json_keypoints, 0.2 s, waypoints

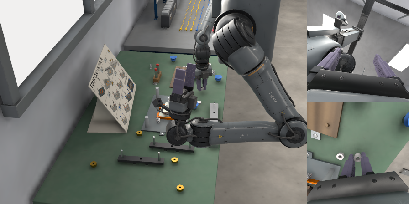R 190 -466 36, 0 0 -100, -87 -50 0, 21. L 175 293 574, -10 -30 95, 20 93 32, 94. Base. Camera 36 1362 1191, 19 -81 -56, -98 -20 -4
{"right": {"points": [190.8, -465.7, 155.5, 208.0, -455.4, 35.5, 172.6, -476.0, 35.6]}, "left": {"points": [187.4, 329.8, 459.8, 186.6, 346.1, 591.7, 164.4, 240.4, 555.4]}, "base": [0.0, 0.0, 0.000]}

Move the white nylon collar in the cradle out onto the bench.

{"right": {"points": [190.6, -465.7, 143.5, 198.9, -460.7, 23.5, 181.6, -470.7, 23.6]}}
